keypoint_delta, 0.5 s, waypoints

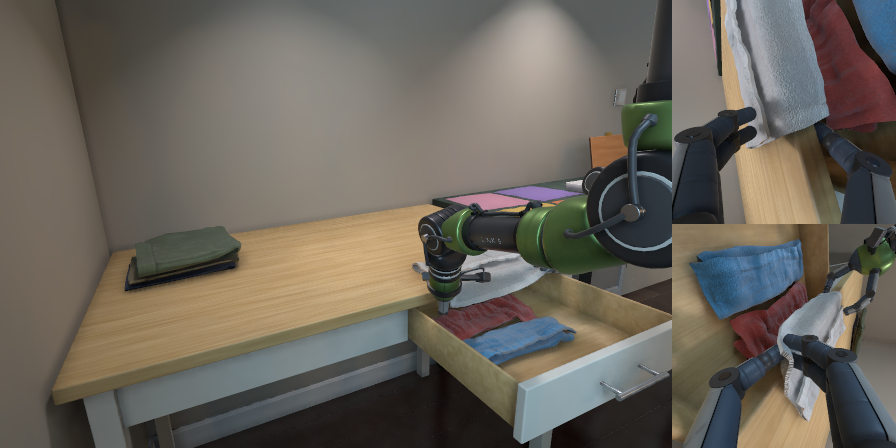R 483 357 842, -80 59 -12, -58 -81 -8, 0, tips 0 -6 143, 12 8 145, -12 8 145. L 227 366 786, 23 51 83, -14 86 -49, 61, tips 0 40 146, 12 -38 147, -12 -38 146. Base. Camera 1184, -1 26 97, 100 5 0

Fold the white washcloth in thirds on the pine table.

R500500500t500521487i500481491m500483491 L492503524547499484569489474t500500500i500500500m500500500 B500500500
